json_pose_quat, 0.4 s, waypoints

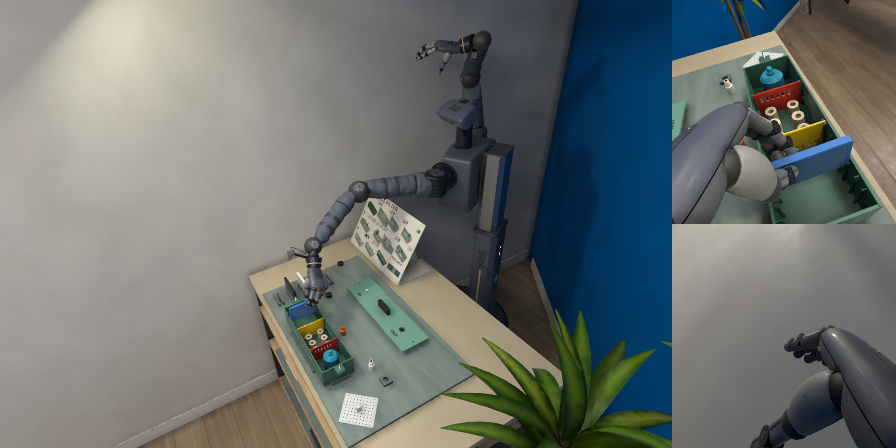R 222 9 826, 68 7 -73, 59 54 60, 96, tips 15 -12 123, 21 106 124, 4 106 125, -13 107 122, -28 104 102. L 271 880 125, 14 42 -90, 92 -39 -4, 4, tips 15 -37 124, 23 -56 125, 6 -56 124, -10 -43 56, -22 -42 51. Base. Camera -627 1666 1219, 56 -63 -53, -78 -62 -10
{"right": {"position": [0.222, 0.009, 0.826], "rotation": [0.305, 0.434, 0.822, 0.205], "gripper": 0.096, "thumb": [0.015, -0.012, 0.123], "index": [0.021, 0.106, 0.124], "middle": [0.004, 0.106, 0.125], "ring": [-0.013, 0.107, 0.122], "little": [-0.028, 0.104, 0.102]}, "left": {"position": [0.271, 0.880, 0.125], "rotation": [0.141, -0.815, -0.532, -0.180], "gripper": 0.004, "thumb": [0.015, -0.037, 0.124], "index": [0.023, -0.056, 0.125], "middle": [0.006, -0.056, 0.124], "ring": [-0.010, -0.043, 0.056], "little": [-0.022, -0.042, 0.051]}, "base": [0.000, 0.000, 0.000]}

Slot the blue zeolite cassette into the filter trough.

{"left": {"position": [0.272, 0.882, 0.091], "rotation": [0.137, -0.817, -0.533, -0.173], "gripper": 0.000, "thumb": [0.017, -0.062, 0.113], "index": [0.021, -0.043, 0.120], "middle": [0.005, -0.044, 0.119], "ring": [-0.010, -0.044, 0.056], "little": [-0.021, -0.041, 0.052]}}
